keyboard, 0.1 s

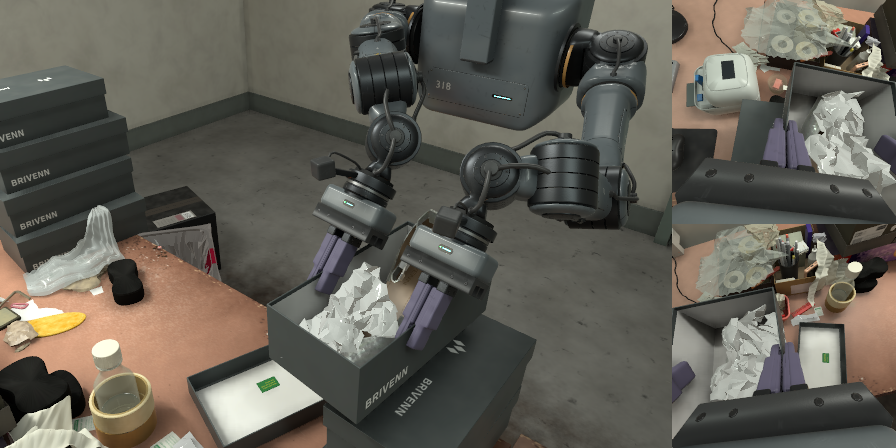R -9 446 594, -43 78 -45, -72 0 69, 6. L 99 447 493, -43 78 -46, -73 0 69, 6. Base. Camera 729, 1 51 86, 100 -2 0

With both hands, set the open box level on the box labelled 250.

R> x2 L> x2 B 0 1 0.2
